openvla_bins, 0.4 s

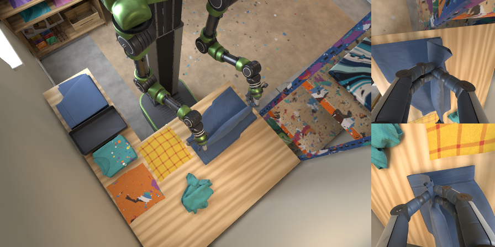R 91 133 1332, 8 47 88, -52 -73 44, 2, tips 0 -11 146, 12 7 146, -12 7 147. L 393 -124 1346, 8 47 88, 43 78 -45, 0, tips 0 8 144, 12 -4 146, -12 -4 145. Base. Camera 1399, 7 -30 -95

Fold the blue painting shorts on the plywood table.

123 124 138 117 133 121 0 128 128 128 128 128 128 128 128 128 111 110 158 117 133 121 0 128 128 128 128 128 128 128 128 128 128 128 128
